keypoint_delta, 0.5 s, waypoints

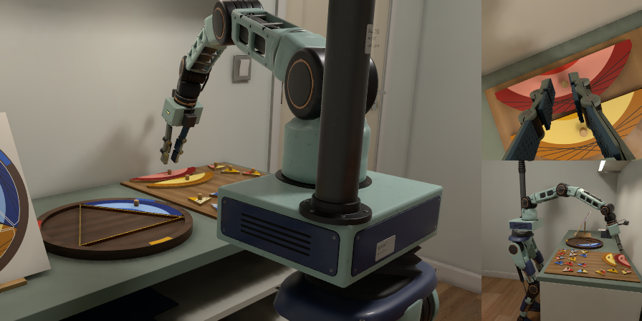R -195 335 1504, -25 92 30, 77 0 64, 24. Base. Camera 410, 1 22 98, 100 -4 0

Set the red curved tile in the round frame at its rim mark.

R500533502501500502501500501 B500500500
